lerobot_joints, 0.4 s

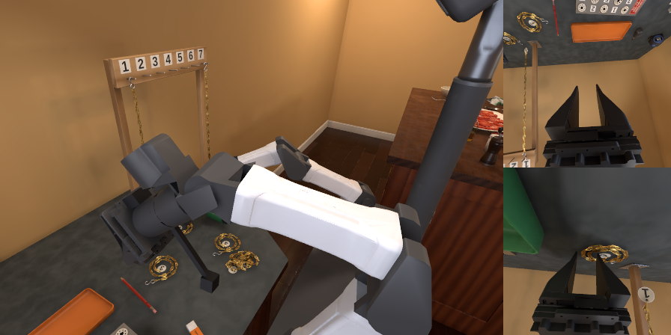R joints 29 65 50 28 102 15, 615 -25 799, 61 10 -78, -17 99 0, 35. L joints -11 -22 103 48 90 -3, 371 361 1111, 76 14 -63, -15 99 4, 32. Camera 30 572 1497, 42 -76 -50, -86 -50 4
{"right_j1.pos": 28.5, "right_j2.pos": 65.5, "right_j3.pos": 49.8, "right_j4.pos": 27.9, "right_j5.pos": 101.8, "right_j6.pos": 14.9, "right_grip.pos": 46, "left_j1.pos": -10.8, "left_j2.pos": -21.8, "left_j3.pos": 103.5, "left_j4.pos": 47.6, "left_j5.pos": 89.6, "left_j6.pos": -3.2, "left_grip.pos": 42}

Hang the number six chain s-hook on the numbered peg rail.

{"right_j1.pos": 28.9, "right_j2.pos": 66.1, "right_j3.pos": 50.2, "right_j4.pos": 26.6, "right_j5.pos": 103.5, "right_j6.pos": 16.7, "right_grip.pos": 46, "left_j1.pos": -10.8, "left_j2.pos": -21.8, "left_j3.pos": 103.5, "left_j4.pos": 47.6, "left_j5.pos": 89.6, "left_j6.pos": -3.2, "left_grip.pos": 42}
